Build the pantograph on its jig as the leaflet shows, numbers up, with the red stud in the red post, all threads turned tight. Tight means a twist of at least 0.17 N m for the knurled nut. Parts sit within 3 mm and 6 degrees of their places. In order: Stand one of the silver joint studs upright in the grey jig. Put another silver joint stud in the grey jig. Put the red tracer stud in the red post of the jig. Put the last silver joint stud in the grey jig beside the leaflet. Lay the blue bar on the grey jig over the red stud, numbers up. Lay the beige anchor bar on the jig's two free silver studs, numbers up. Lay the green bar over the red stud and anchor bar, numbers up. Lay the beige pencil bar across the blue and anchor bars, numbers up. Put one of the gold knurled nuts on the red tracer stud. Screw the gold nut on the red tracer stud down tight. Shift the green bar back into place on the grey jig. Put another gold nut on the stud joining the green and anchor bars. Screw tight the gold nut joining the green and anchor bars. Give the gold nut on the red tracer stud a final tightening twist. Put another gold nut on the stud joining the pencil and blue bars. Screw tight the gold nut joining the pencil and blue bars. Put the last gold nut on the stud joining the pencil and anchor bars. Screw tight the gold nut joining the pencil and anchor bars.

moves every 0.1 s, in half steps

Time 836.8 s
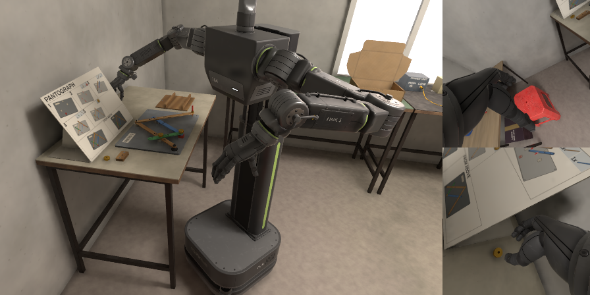C532 R370654609500600500415500447034t512516605i520563605m506563605r492534556l482533550e452574624 L515606391500600500599500516081t513510603i518411604m503410605r489410602l476412586e607574420

Re524552503
R502500499e527558499
R500510500e515556494
R497526499e503546489
R496546502e506568478
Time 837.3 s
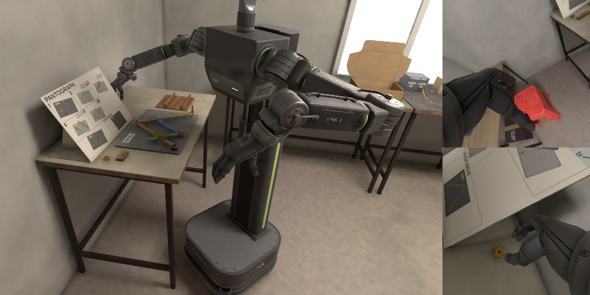C532 R369656609500600500415500447034t512516605i520563605m506563605r492534556l482533550e456584624 L515606391500600500599500516081t513510603i518411604m503410605r489410602l476412586e607574420

R497562504e508606461
R497568499e509618450
R498566496e503602446
R499554494e498572455
R500540496e496546468
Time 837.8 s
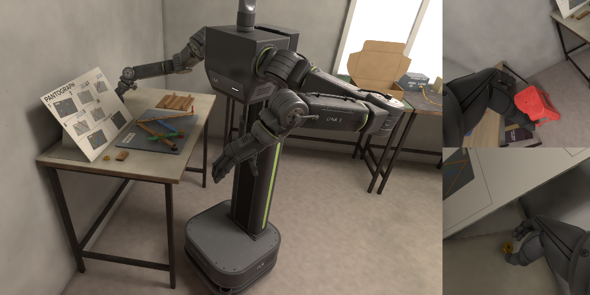C532 R369669609500600500415500448034t512516605i520563605m506563605r492534556l482533550e457603615 L515606391500600500599500516081t513510603i518411604m503410605r489410602l476412586e607574420

R501526497e496530477
R502516499e498522483
R500508500e500516488
R503506501
hold
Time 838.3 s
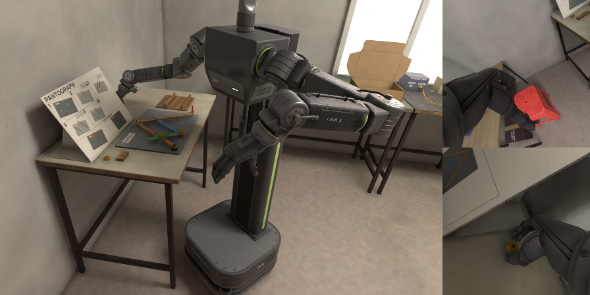C532 R369672609500600500415500447034t512516605i520563605m506563605r492534556l482533550e457608611 L515606391500600500599500516081t513510603i518411604m503410605r489410602l476412586e607574420

hold
hold
R503498501
R507498501
hold
R505498502
